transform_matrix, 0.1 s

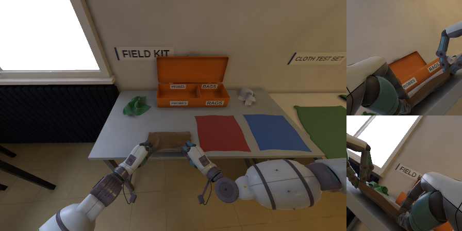R 526 -62 854, 64 37 -67, 58 34 74, 0, tips 23 56 151, 30 71 154, 6 66 152. L 529 111 859, 65 -37 -66, -58 33 -75, 0, tips 19 -49 154, 27 -62 155, 5 -61 155. Base. Head 0 45. Camera 196 0 1448, 71 0 -71, 0 -100 0
right matrix: -0.507 0.578 0.640 0.526 0.862 0.343 0.373 -0.062 -0.004 0.740 -0.672 0.854; gripper: 0.000; thumb: 0.023 0.056 0.151; index: 0.030 0.071 0.154; middle: 0.006 0.066 0.152
left matrix: -0.496 -0.575 0.650 0.529 -0.868 0.328 -0.372 0.111 0.000 -0.749 -0.662 0.859; gripper: 0.000; thumb: 0.019 -0.049 0.154; index: 0.027 -0.062 0.155; middle: 0.005 -0.061 0.155
base: 0.000 0.000 0.000
head: 0.001 0.786

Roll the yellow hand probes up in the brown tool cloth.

right matrix: -0.507 0.563 0.653 0.523 0.862 0.334 0.381 -0.063 -0.004 0.756 -0.654 0.853; thumb: 0.025 0.077 0.141; index: 0.029 0.053 0.147; middle: 0.007 0.061 0.150
left matrix: -0.504 -0.557 0.661 0.527 -0.864 0.319 -0.390 0.112 0.006 -0.767 -0.641 0.857; thumb: 0.024 -0.081 0.142; index: 0.028 -0.043 0.147; middle: 0.007 -0.052 0.150
